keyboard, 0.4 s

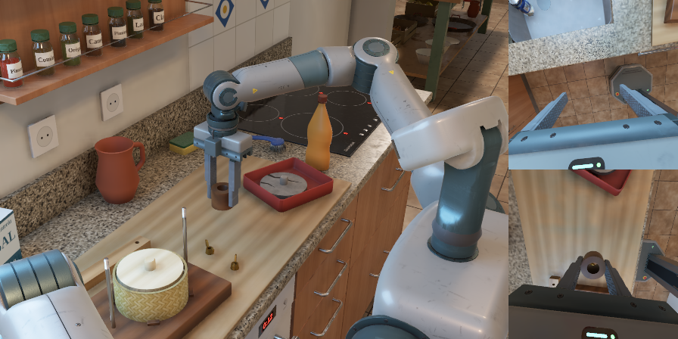R -54 733 1221, 0 100 0, 82 0 -57, 51. L -185 627 433, 0 100 0, 50 0 87, 128. Base. Camera 1779, 1 48 88, 100 -2 0

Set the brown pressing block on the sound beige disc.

R> a33 r61 s64 x10
